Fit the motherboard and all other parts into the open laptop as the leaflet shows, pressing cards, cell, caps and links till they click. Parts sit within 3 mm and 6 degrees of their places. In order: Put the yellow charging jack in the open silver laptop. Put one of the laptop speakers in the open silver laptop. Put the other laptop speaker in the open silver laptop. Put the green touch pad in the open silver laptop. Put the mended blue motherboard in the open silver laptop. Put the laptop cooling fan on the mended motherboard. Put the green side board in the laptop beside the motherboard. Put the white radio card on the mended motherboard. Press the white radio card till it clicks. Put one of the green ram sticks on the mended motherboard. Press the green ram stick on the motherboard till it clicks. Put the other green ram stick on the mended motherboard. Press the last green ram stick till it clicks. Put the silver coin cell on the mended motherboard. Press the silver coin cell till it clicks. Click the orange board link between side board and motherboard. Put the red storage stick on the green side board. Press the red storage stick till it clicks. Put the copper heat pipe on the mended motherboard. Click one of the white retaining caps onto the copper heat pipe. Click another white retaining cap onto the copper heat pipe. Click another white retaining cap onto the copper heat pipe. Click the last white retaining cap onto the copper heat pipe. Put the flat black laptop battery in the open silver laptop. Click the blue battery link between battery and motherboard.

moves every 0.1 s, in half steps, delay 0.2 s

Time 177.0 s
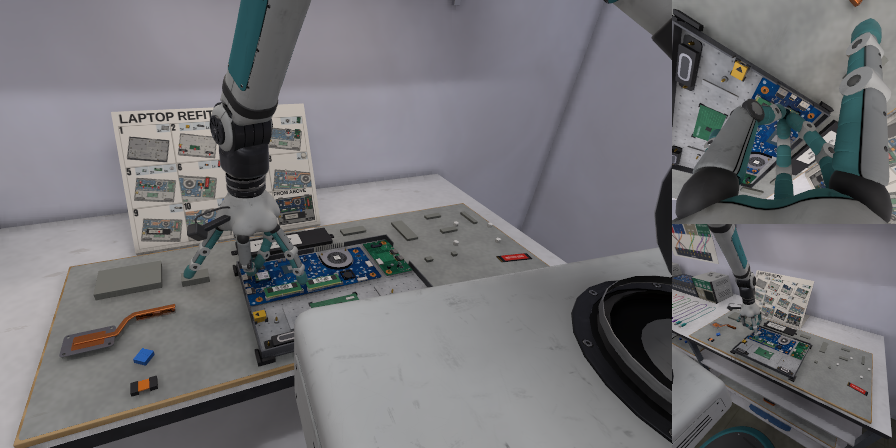C531 R473606382499600500498500600005t500490645i600467640m507508645r493509645l410471645e512462335

R605504528500472500500
R603508526500474500500
R593512524500478498500
R578514519502484498500
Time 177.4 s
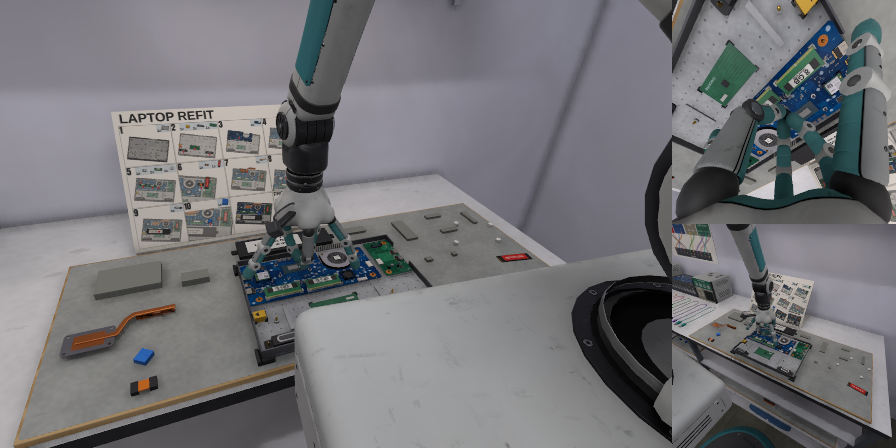C531 R495607389499600500475500597005t500490645i600467640m507508645r493509645l410471645e523459340

R557516514
R537516508
R520512503
R508508501
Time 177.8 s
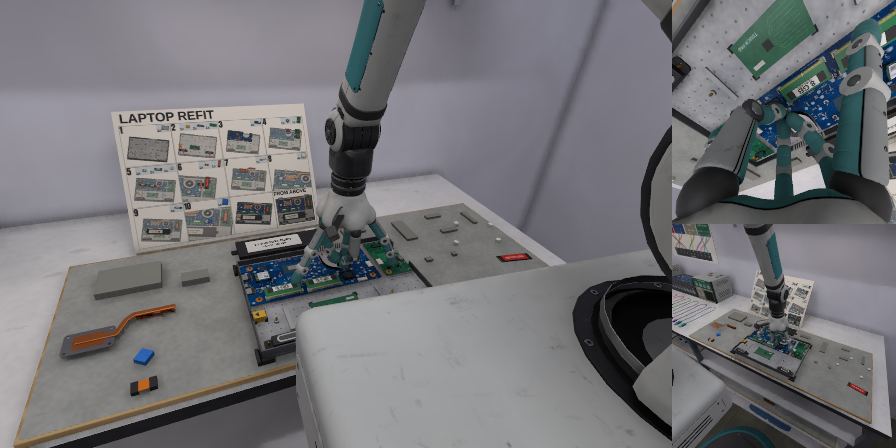C531 R512610393499600500464500593005t500490645i600467640m507508645r493509645l410471645e531459345

hold
hold
R502498498
hold
